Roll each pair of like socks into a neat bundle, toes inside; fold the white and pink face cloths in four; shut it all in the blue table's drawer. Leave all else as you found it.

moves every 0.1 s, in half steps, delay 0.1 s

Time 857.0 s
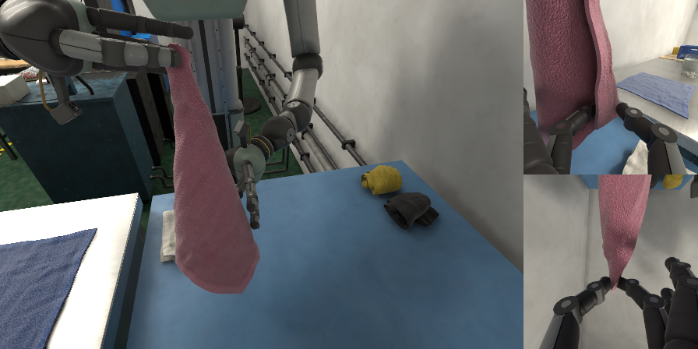C538 R472519325598521502495517598000t500493645i523578645m500510648r477578645e345506379 L472583339438510422422503562012t500515645i523397629m500486646r477398629e535566469

L508500502500514500500t500495500m500504500
L506498502500512500500t500495500m500504500
L506500502500510500500t500495500m500505500
Lt500495500
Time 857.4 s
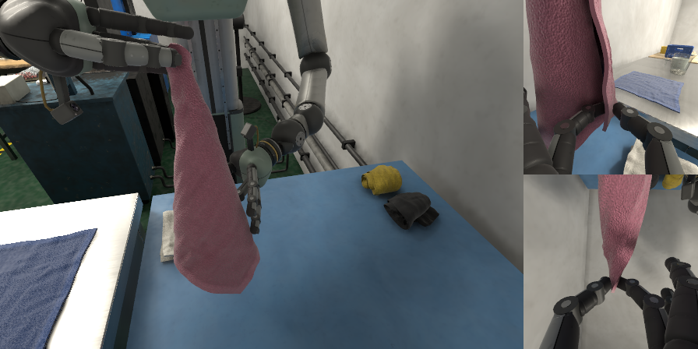C538 R472518325598521502495517598000t500493645i523578645m500510648r477578645e345506379 L473583339432511428428503569003t500510645i523397629m500490647r477398629e540564465

Lt500495500m500505500
Lt500494499m500506499
Lt500493499m500507499
Lt500492496i500501501m500511495
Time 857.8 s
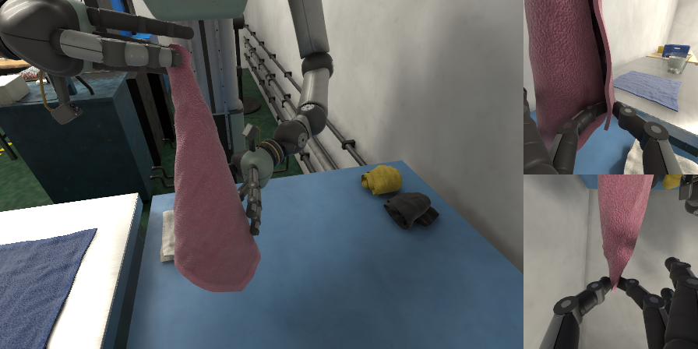C538 R472518325598521502495517598000t500493645i523578645m500510648r477578645e345506379 L473583339431511428428503569002t500509647i523397629m500490648r477398629e540564464

Lt500483491i500505504m500524487r500505504
Lt500474485i500506505m500536477r500506505
Lt500473484i500506505m500538475r500506505
Li500506505r500506505
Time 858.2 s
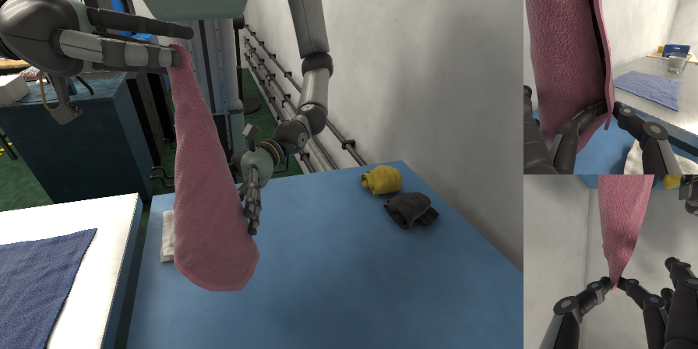C538 R472519325598521502495517598000t500493645i523578645m500510648r477578645e345506379 L473583339431511428428503569000t500508646i523402633m500491647r477403633e540564464

Li500506505r500506505
Li500507505r500507505
Li500507504r500507504
Li500507504r500506504
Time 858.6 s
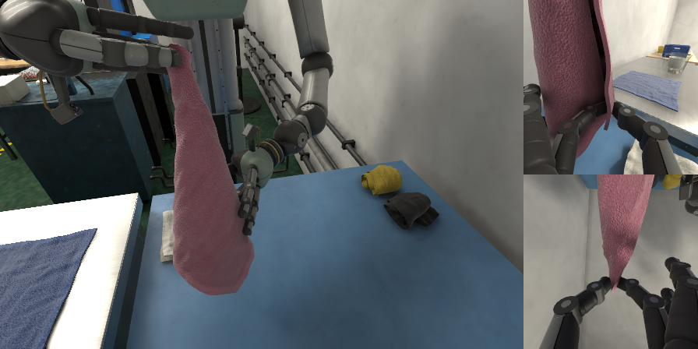C538 R472518325598521502495517598000t500493645i523578645m500510648r477578645e345506379 L473583339431511428428503569000t500508646i523410639m500491647r477410639e540564464

Li500507504r500507504
Li500507504r500507504
Li500507504r500505502
Lr500503502
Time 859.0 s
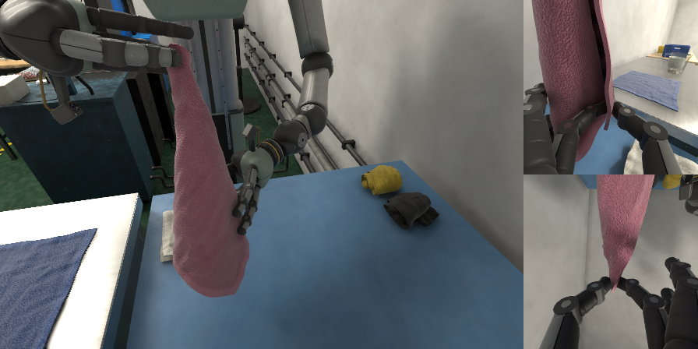C538 R472518325598521502495517598000t500493645i523578645m500510648r477578645e345506379 L473583339431511428428503569000t500508646i523418643m500491647r477418643e540564464

Li500504502r500503501
Lr500504501
Lr500502501
Lr500502501
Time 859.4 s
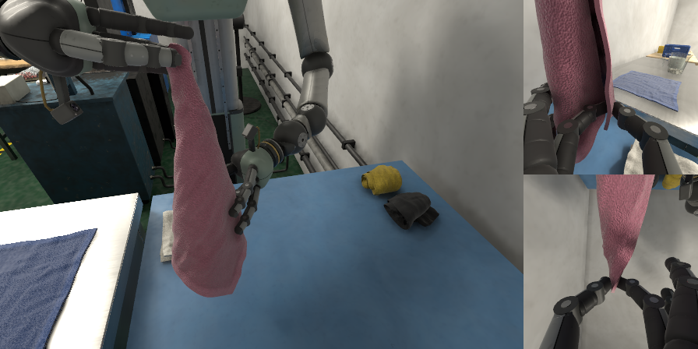C538 R472518325598521502495517598000t500493645i523578645m500510648r477578645e345506379 L473583339431511428428503569000t500508646i523421645m500491647r477422645e540564464

Li500501500
hold
hold
hold
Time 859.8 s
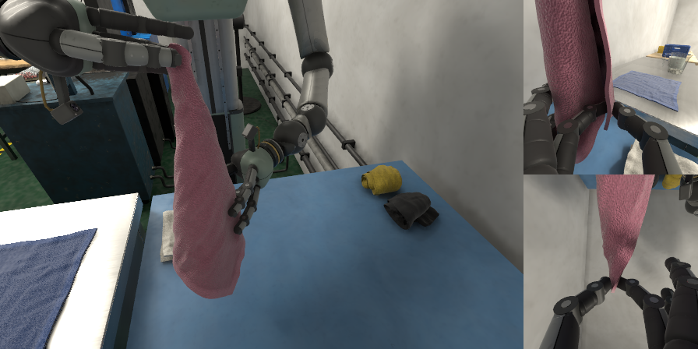C538 R472518325598521502495517598000t500493645i523578645m500510648r477578645e345506379 L473583339431511428428503569000t500508646i523423645m500491647r477422645e540564464

hold
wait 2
R503502503506506502500 L511492507497498495500
R505506503512514501500 L520486512496496491500
R505506505514518502500 L525482515495496488500
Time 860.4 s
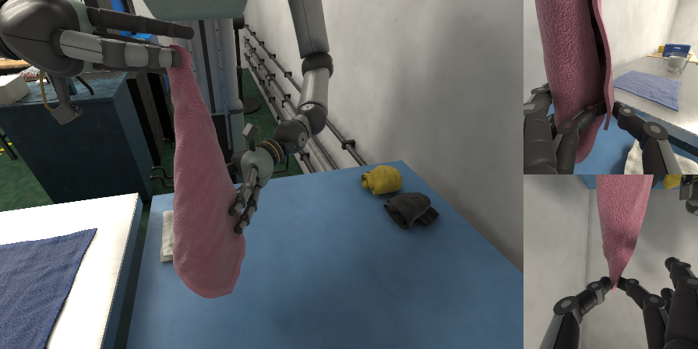C538 R472519325598521499498514599000t500493645i523578645m500510648r477578645e344506380 L474583339432512427427506569000t500508646i523422645m500491647r477422645e542564466

R505506505514518502500 L525482515495496488500
R505506503514516502500 L524484513495496488500
R506508502514518502500 L524484511495496488500
R506506502514518504500 L524484511497496489500e522490510
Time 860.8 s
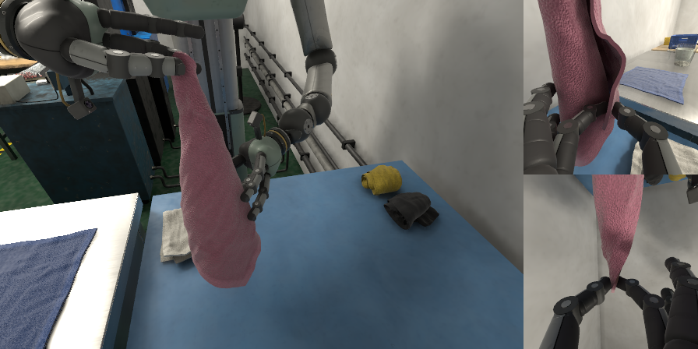C538 R473521325597523489511504599000t500493645i523578645m500510648r477578645e343508382 L479579342436515425426515566000t500508646i523422645m500491647r477422645e545563471

R505506503514516502500 L524486511497496489500
R507508504515516500500 L526486505495496486500
R508510502515516498500 L527488499495498486500
R509508498516516496500 L528488497495498486500
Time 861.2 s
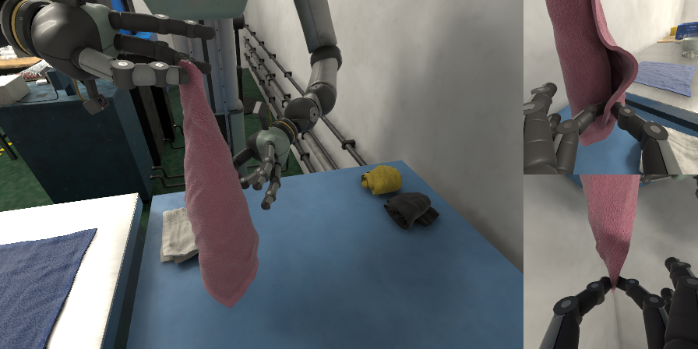C538 R475523325594526479523493597000t500493645i523578645m500510648r477578645e343510382 L485577343440519423426524563000t500508646i523422645m500491647r477422645e550561472

R509508498516514496500e504506499 L530488496495498486500
R508510500518514496500 L530488496495496486500
R508508500516516496500 L528486497496496484500
R508508500516516496500 L527488499496498484500
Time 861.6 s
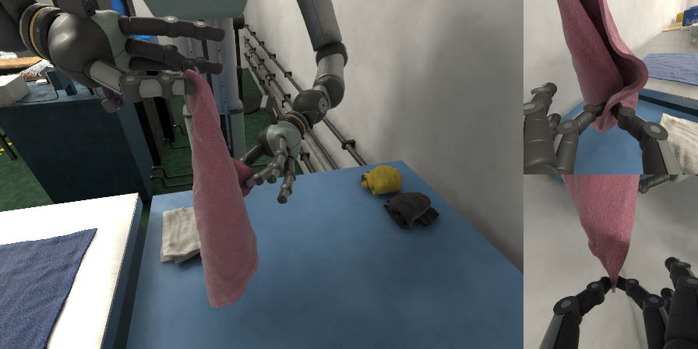C538 R476526324592526472534480592000t500493645i523578645m500510648r477578645e344512383 L491575342443523421428533561000t500508646i523422645m500491647r477422645e553559473

R508508500516514496500 L528488497495498486500
R508510500516514496500 L528490495495496486500
R507510498516516496500 L528488495495496486500
R507508498516516494500 L528488495496498484500
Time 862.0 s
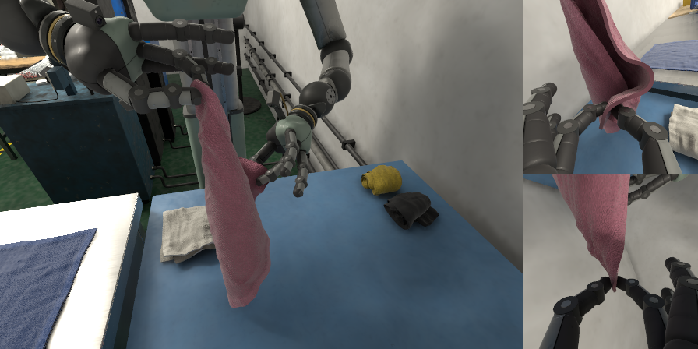C538 R478528323590527465543469585000t500493645i523578645m500510648r477578645e345515383 L498572340448526419431543558000t500508646i523422645m500491647r477422645e557557473

R508508500516516494500 L528488497496498484500
R508508500516516496500 L530488498495496486500
R508508500516516496500 L530488498495496486500
R508508500516514496500 L528488497495498486500
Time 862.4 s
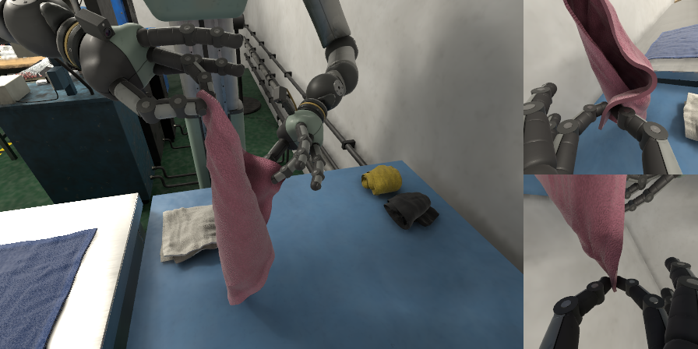C538 R480530322586528457551457575000t500493645i523578645m500510648r477578645e348518382 L504570339453529417435552555000t500508646i523422645m500491647r477422645e560555473

R506510500516514496500 L528488497496498484500
R507510498516516496500 L528488497496496484500
R507510498518516496500 L528488497495496486500
R508508500516514496500 L528488497495498486500
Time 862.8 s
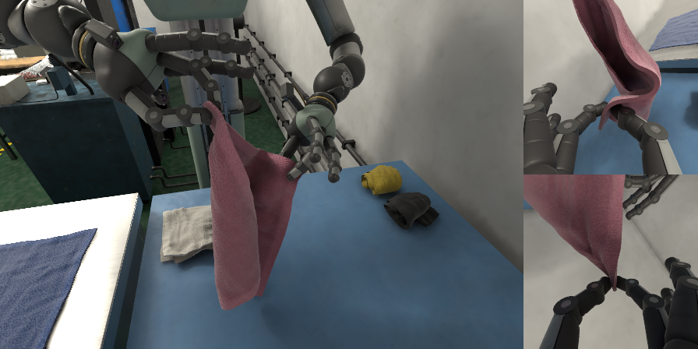C538 R481533321582531452557447563000t500493645i523578645m500510648r477578645e351520382 L510568338458532415440560552000t500508646i523422645m500491647r477422645e563553473

R506506500516514496500 L528488497496498484500
R509508498516516496500 L528488495496496484500
R507508498516516496500 L526488495497496487500
R507510498516516496500 L526488495497498487500
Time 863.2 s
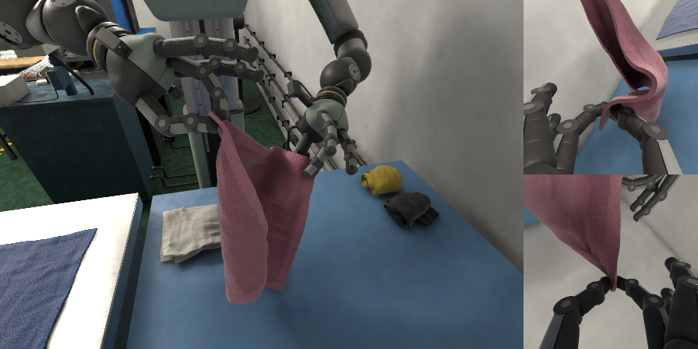C538 R483535320577535447562439549000t500493645i523578645m500510648r477578645e355523380 L517566337464533413446568549000t500508646i523422645m500491647r477422645e566551472

R507508498514516493500 L526488497498498485500
R507510498514516493500 L526488495498498485500
R507510498513516491500 L524488494500500485500
R507510498513516491500e517514498 L522490494500500485500
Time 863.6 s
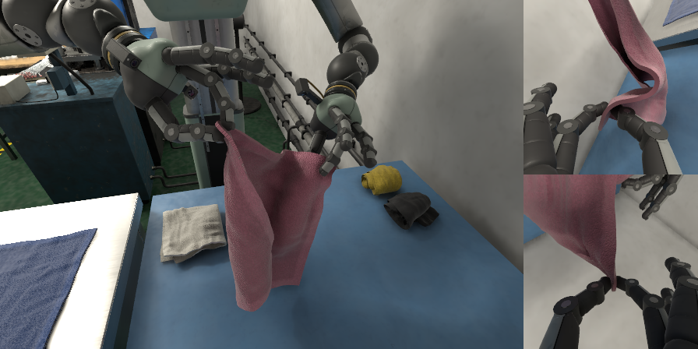C538 R485537319572538442564431534000t500493645i523578645m500510648r477578645e358526380 L523564335468536412452574547000t500508646i523422645m500491647r477422645e570548471

R509510498513516491500e518514496 L525488492500500485500
R509510496511516489500e519516499 L525488492502500486500
R509512498511516491500e520520501 L524488494502500486500
R507510498513516491500 L524488494500500485500
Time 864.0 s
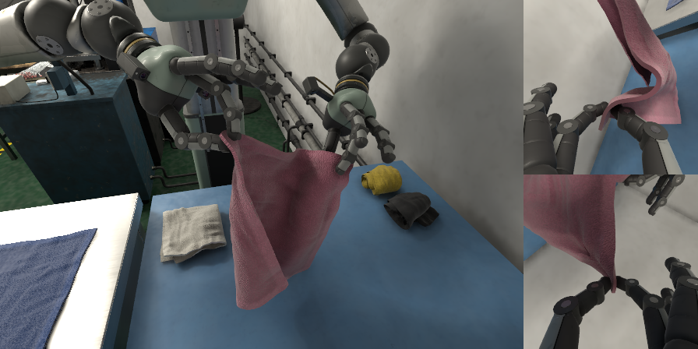C538 R487540318568538437561424520000t500493645i523578645m500510648r477578645e362530380 L528562333472540413461578548000t500508645i523422645m500491647r477422645e573546468

R507510498513516491500 L522488494500500485500
R507510498511516489500 L523488492502500486500
R507510498511516489500 L525488492502500486500
R507510498513516491500 L524490494500500485500
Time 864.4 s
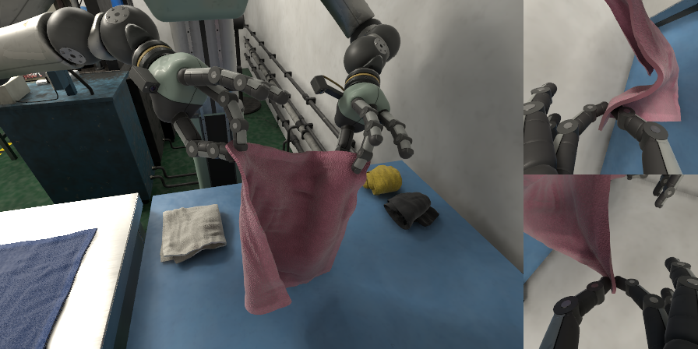C538 R489542317563539433557418506000t500493645i523578645m500510648r477578645e367534381 L534560331477543413469582549000t500508645i523422645m500491647r477422645e576543465

R507510496513518491500 L524488494500500485500
R507510496511516491500 L525488492500500485500
R507510498511516491500 L523488492500500485500
R507510498513516489500 L521488493502500486500
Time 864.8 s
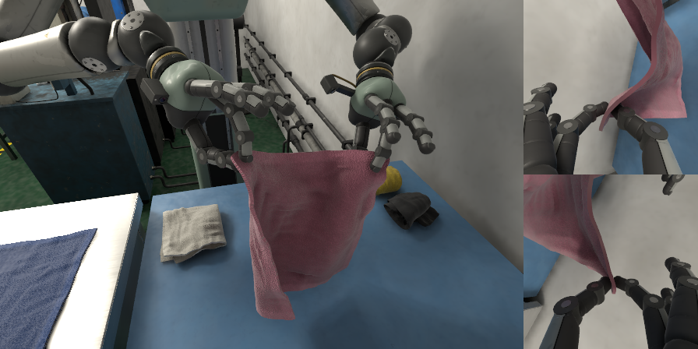C538 R491545315557541429551414492000t500493645i523578645m500510648r477578645e372538381 L540558329481545413478585549000t500508645i523422645m500491647r477422645e579540463

R507510498513516489500 L522488494502500486500
R505510495511516491500 L524488494500500485500
R507510498511516491500 L522488494500500485500
R507510498513516491500 L522488494500500485500
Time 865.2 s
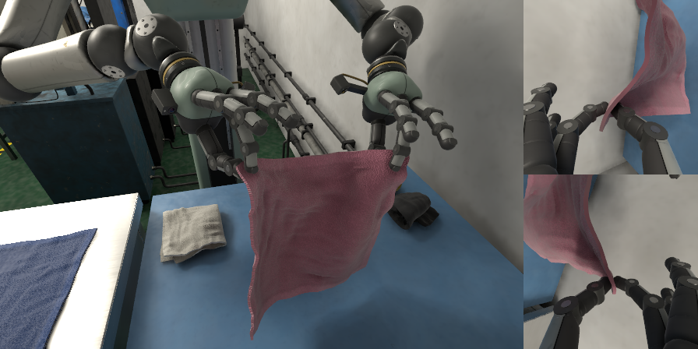C538 R493548314552544426542412478000t500493645i523578645m500510648r477578645e378541382 L545556327486548413487586549000t500508645i523422645m500491647r477422645e581538461

R507510496513516491500 L523488492502498486500
R507510496511516491500 L522490494502498486500
R507510498511518489500 L522488494500500485500
R505508497513518489500 L522488494500500485500
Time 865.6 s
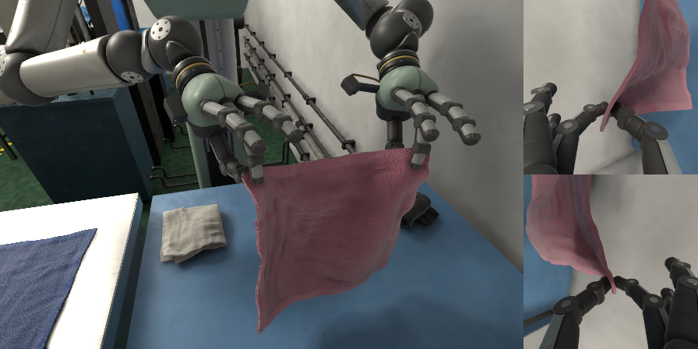C538 R495550313546547425533412465000t500493645i523578645m500510648r477578645e384543383 L551554325492549413496587550000t500508645i523422645m500491647r477422645e583535459

R505508497511514491500 L521488493501500488500
R502506499507508496500 L511490497500500492500
R499502502502504499500 L502496501
hold
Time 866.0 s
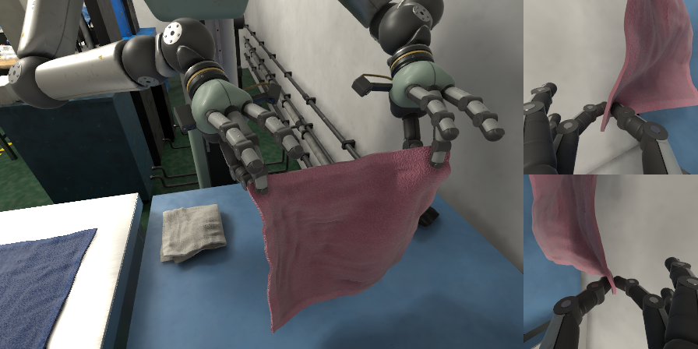C538 R496552312542550424525414456000t500493645i523578645m500510648r477578645e388545384 L555552324496550413502587550000t500508645i523422645m500491647r477422645e584534457

hold
hold
hold
R496498501 L496498501
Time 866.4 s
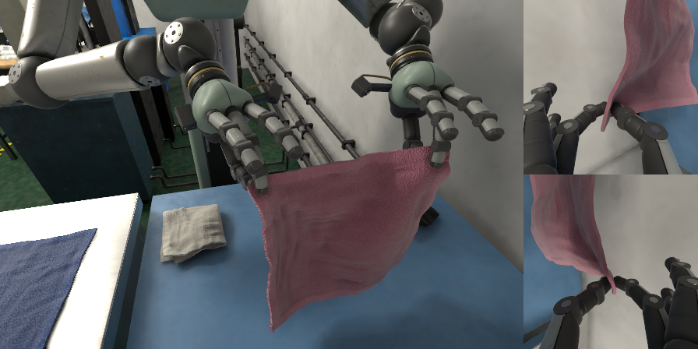C538 R496552312542550424524413456000t500493645i523578645m500510648r477578645e387544383 L555552324496550413502587550000t500508645i523422645m500491647r477422645e584534457

L494498500
hold
hold
hold
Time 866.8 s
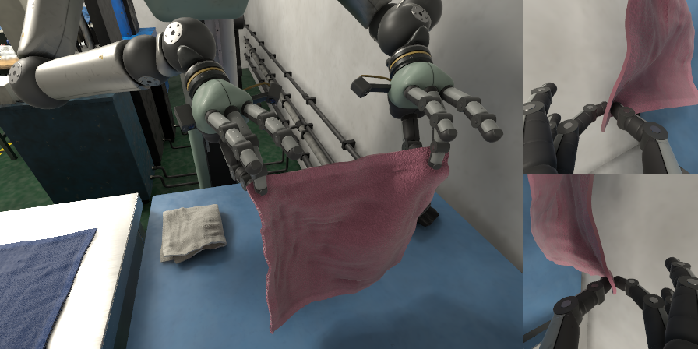C538 R496552312542550424524413456000t500493645i523578645m500510648r477578645e387545384 L554552323496550413502587550000t500508645i523422645m500491647r477422645e584534457

hold
hold
hold
hold
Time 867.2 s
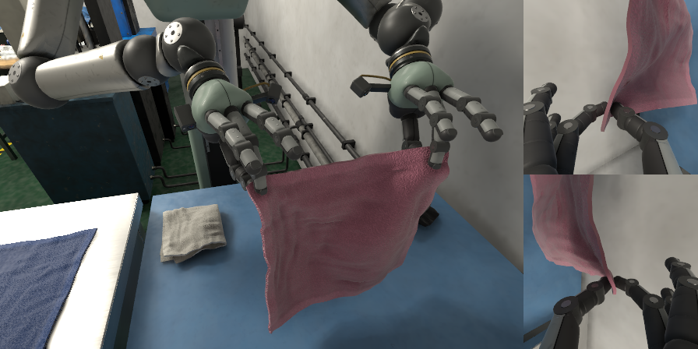C538 R496552312542550424524413456000t500493645i523578645m500510648r477578645e387545384 L554552323496550413502587550000t500508645i523422645m500491647r477422645e584534457

hold
hold
hold
hold
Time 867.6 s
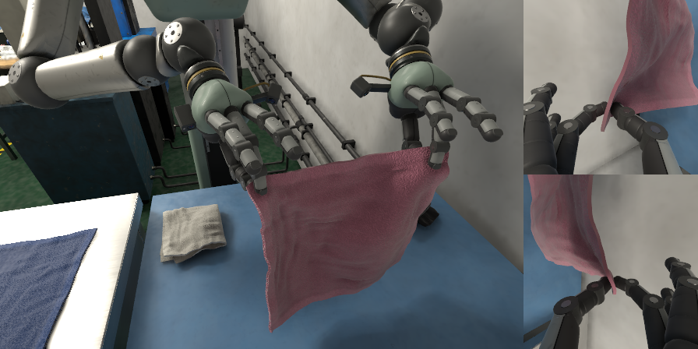C538 R496552312542550424524413456000t500493645i523578645m500510648r477578645e387545384 L554552323496550413502587550000t500508645i523422645m500491647r477422645e584534457

hold
hold
hold
hold
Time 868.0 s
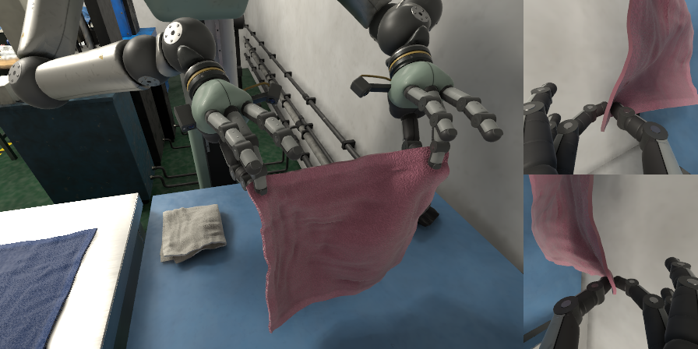C538 R496552312542550424524413456000t500493645i523578645m500510648r477578645e387545384 L554552323496550413502587550000t500508645i523422645m500491647r477422645e584534457

hold
hold
hold
hold
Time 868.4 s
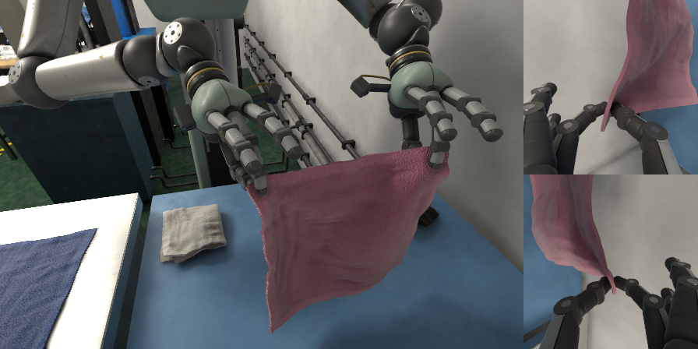C538 R496552312542550424524413456000t500493645i523578645m500510648r477578645e387545384 L554552323496550413502587550000t500508645i523422645m500491647r477422645e584534457

hold
hold
hold
hold
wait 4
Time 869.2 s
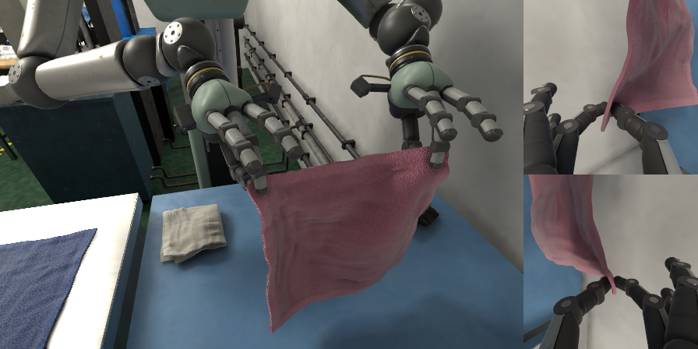C538 R496552312542550424524413456000t500493645i523578645m500510648r477578645e387545384 L554552323496550413502587550000t500508645i523422645m500491647r477422645e584534457

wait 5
B498500500
B490500500
R497496503 B478500500
B466500500
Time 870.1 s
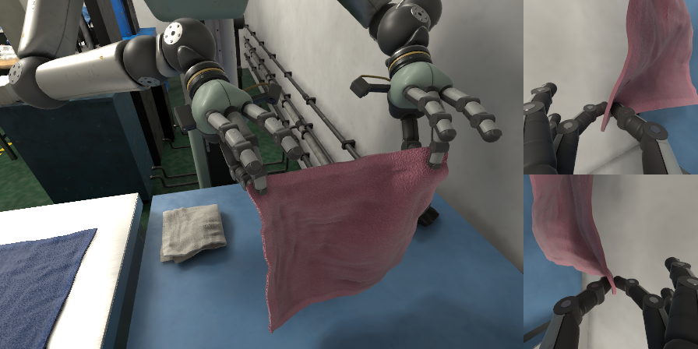C538 R496553313542550424525414456000t500493645i523578645m500510648r477578645e386545388 L554553325496550414502586550000t500508645i523422645m500491647r477422645e583534461

B455500500
B447499500
B441499501
B437500501
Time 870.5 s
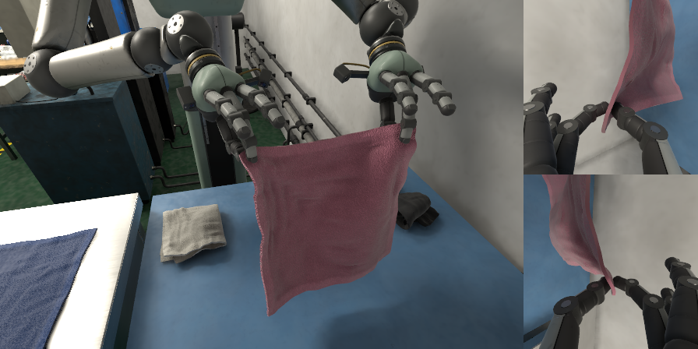C538 R491552335542550424525413457000t500493645i523578645m500510648r477578645e382544409 L550552346496550413502587550000t500508645i523422645m500491647r477422645e579534484

B436501500
B435500500
B438500501
B444500501
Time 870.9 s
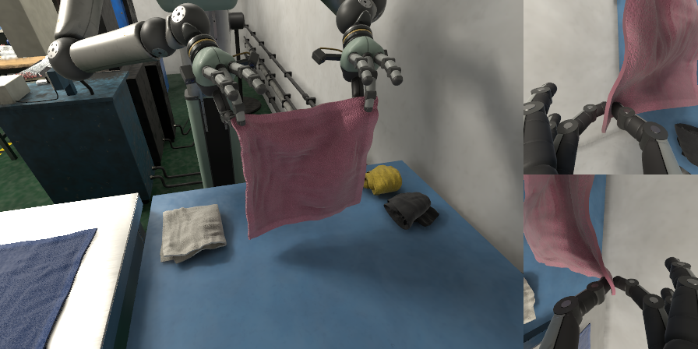C538 R486552362542550424525413456000t500493645i523578645m500510648r477578645e377545437 L545553373496550414502587550000t500508645i523422645m500491647r477422645e573534511

B452500500
B460500500
B472500500
L499500496 B484500500
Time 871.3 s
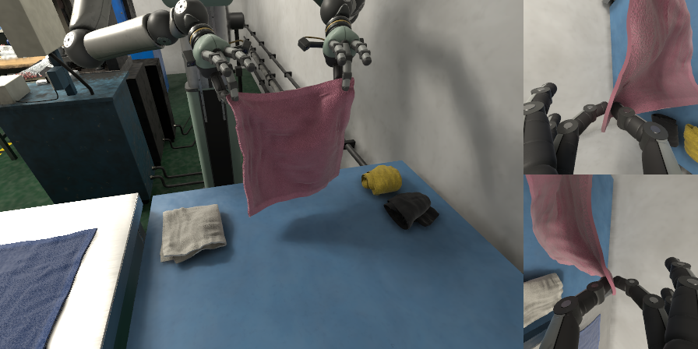C538 R482551382542550424524413457000t500493645i523578645m500510648r477578645e374545454 L541552394496550413502587550000t500508645i523422645m500491647r477422645e570534527

hold
hold
hold
hold
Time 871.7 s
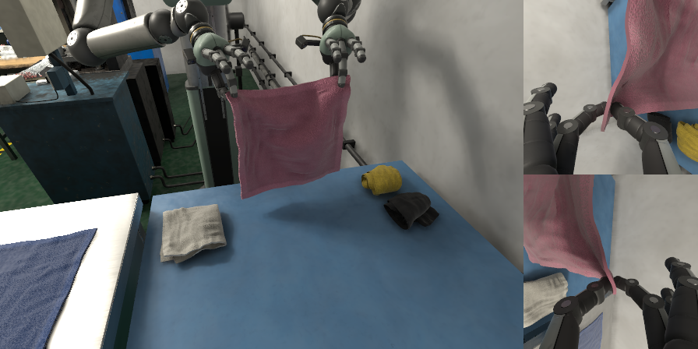C538 R482552383542550424525413456000t500493645i523578645m500510648r477578645e374545455 L541553395496550414502587550000t500508645i523422645m500491647r477422645e569534529

hold
hold
hold
hold
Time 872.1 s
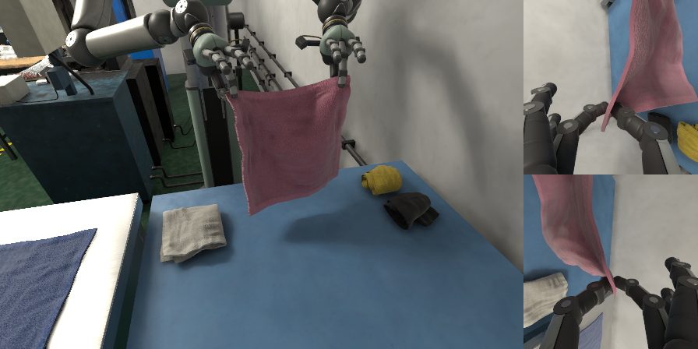C538 R482552384542550424525413457000t500493645i523578645m500510648r477578645e373545455 L540552396496550413502587550000t500508645i523422645m500491647r477422645e570534530

hold
hold
hold
hold
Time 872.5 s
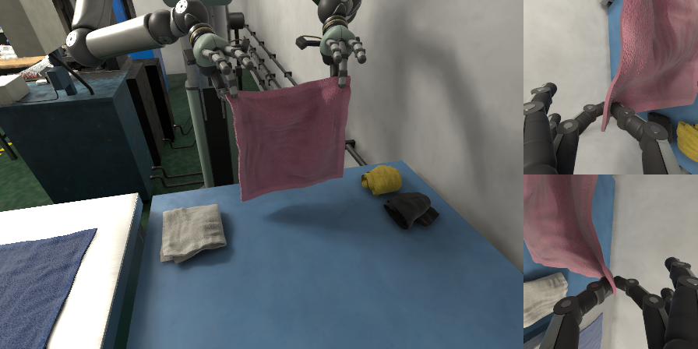C538 R482552384542550424525413456000t500493645i523578645m500510648r477578645e373545455 L540552396496550413502587550000t500508645i523422645m500491647r477422645e570534529

hold
hold
hold
hold
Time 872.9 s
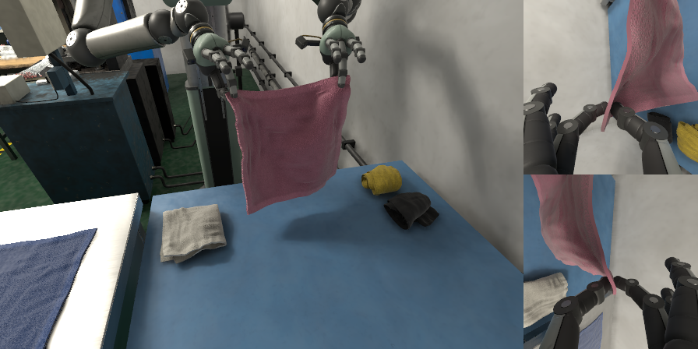C538 R482552384542550424525413457000t500493645i523578645m500510648r477578645e373545455 L540552396496550413502587550000t500508645i523422645m500491647r477422645e570534529

hold
hold
hold
hold
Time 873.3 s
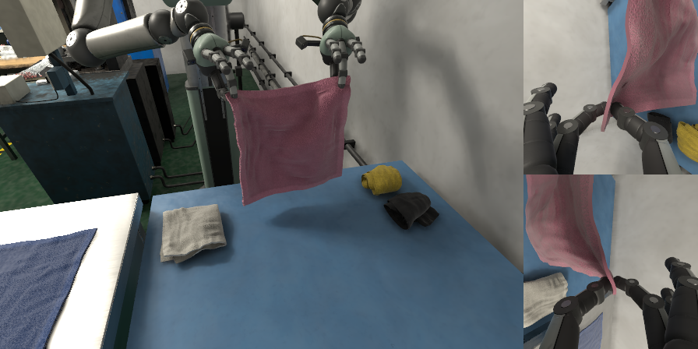C538 R482552384542550424525413457000t500493645i523578645m500510648r477578645e373545455 L540552396496550413502587550000t500508645i523422645m500491647r477422645e570534529

hold
hold
hold
hold
